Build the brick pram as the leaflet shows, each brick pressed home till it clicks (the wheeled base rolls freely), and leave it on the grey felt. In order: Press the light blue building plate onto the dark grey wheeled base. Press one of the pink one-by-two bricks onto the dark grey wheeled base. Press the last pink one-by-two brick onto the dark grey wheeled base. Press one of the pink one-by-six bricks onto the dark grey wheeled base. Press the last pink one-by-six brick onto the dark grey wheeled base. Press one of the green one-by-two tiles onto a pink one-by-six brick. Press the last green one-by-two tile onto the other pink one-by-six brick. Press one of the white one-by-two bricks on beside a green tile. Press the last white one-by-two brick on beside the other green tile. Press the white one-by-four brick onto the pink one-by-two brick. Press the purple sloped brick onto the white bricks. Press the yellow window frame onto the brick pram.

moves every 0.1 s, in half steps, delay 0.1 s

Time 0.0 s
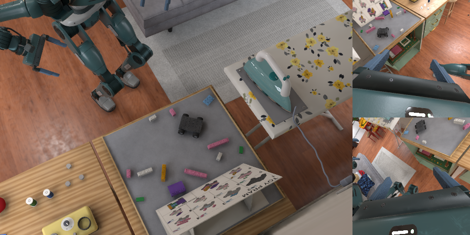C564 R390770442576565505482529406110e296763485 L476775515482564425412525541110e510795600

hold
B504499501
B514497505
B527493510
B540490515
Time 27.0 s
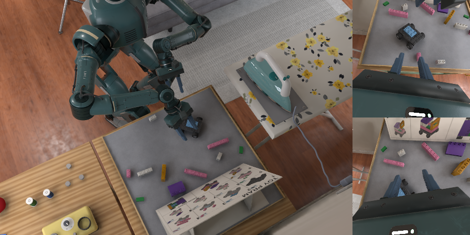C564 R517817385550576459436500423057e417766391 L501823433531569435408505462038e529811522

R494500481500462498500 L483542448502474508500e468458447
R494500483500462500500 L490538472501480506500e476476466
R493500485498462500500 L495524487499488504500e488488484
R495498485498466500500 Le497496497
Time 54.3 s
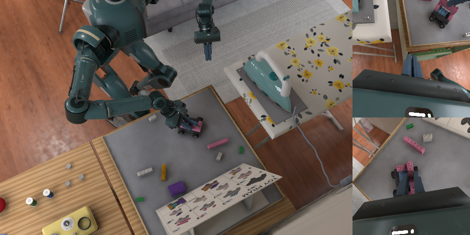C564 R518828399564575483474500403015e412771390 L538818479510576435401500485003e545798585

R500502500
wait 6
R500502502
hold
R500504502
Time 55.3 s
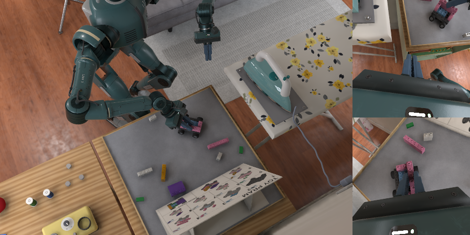C564 R518829399564575483474500403015e412771390 L538818479510576435401500485003e545798585

R500508500
R500512500
R500514500
R498520500501500504500
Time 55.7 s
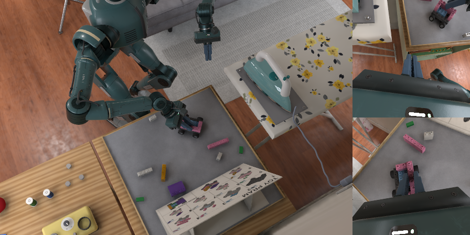C564 R519830399565574483475499403015e413772389 L538818479510576435401500485003e545798585

R498528500
R498534500
R496530501e508500500
hold
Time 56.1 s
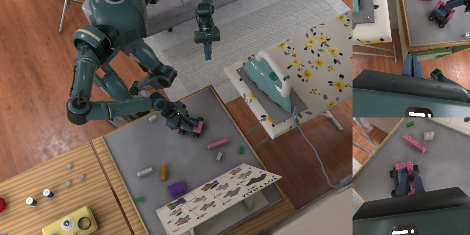C564 R519831399565574482475499403015e413773389 L537818479510576435401500485003e545798585

hold
R496530501
hold
R496520501
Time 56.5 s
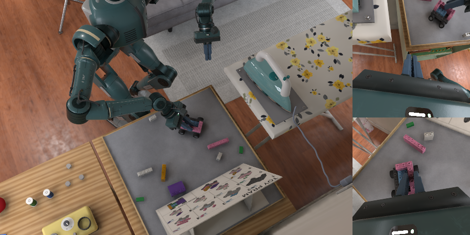C564 R519831399566573482475499403015e413772389 L537818479510576435401500485003e545798585

R496506501501500506510
R498502500
hold
R500496500
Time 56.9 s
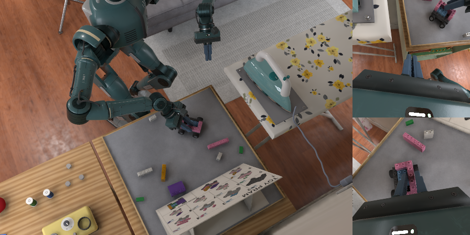C564 R519831399564575482475499403025e413772389 L538818479510576436401500485003e545798585

hold
hold
hold
R502470500
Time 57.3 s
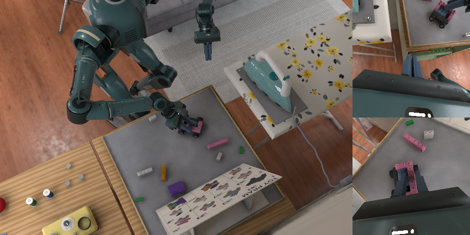C564 R518831399564575482475499403025e413771389 L538818479510576435401500485003e545798585

R507442496500496500513
R532448485502484502500
R558474473502474502500
R573494468500466500500
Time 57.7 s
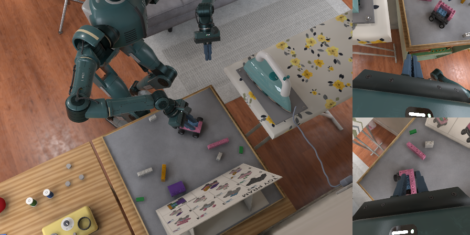C564 R523822397564576488482500402025e414769390 L538818479510576435401500485003e545798585

R575506468500464498500
R574512466500462498500
R574514464500462498500
R569518467502464498500
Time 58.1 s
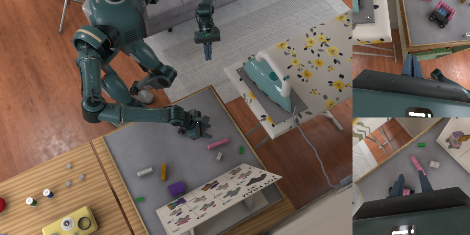C564 R539823390565575506509500400038e427771391 L538818479510576436401500485003e545798585

R558524475502466498500
R538534486500468498500
R519538494500474498500
R507526496500486500500
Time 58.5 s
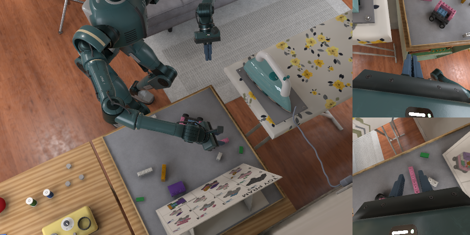C564 R550829385563575522533501406038e442781394 L538818479510576436401500485003e545798585

R502510498
hold
hold
hold
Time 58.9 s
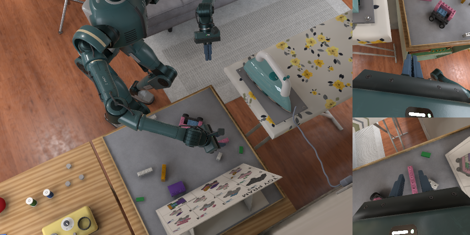C564 R550831385562575525537501407038e445784396 L538818479510576435401500485003e545798585

hold
R497516503498498498500
R495534503
R496540501
R498530502
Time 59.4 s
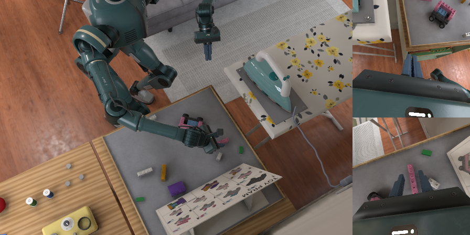C564 R549834385562575525537500407038e445786395 L538818479510576435401500485003e545798585

R500518502
hold
hold
R500500500500498500462
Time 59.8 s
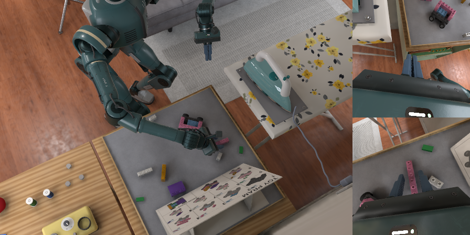C564 R549839385562574525537499407038e445788395 L538818479510576435401500485003e545798585

hold
R500500500
hold
hold
